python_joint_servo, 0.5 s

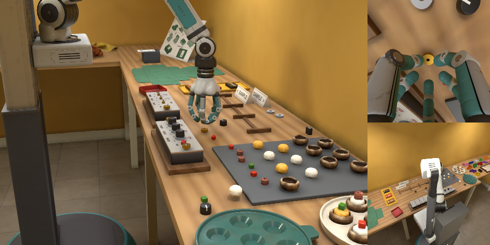R joints 29 49 97 -7 34 58, 534 -283 55, -3 -6 -100, 14 -99 5, 36, tips 0 -26 147, 25 -8 146, 15 21 147, -15 21 146, -24 -8 146. Torso joints 771. Base. Camera 86 -1639 528, 25 91 -32, 96 -27 -1
arm.servo_j([0.510, 0.855, 1.696, -0.116, 0.588, 1.015])
arm.gripper.move(0.036)
arm.move_thumb(0.000, -0.026, 0.147)
arm.move_index(0.025, -0.008, 0.146)
arm.move_middle(0.015, 0.021, 0.147)
arm.move_ring(-0.015, 0.021, 0.146)
arm.move_little(-0.024, -0.008, 0.146)
torso.move(0.771)
base.move(0.000, 0.000, 0.000)

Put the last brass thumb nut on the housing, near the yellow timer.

arm.servo_j([0.510, 0.858, 1.704, -0.121, 0.563, 0.392])
arm.move_middle(0.015, 0.022, 0.147)
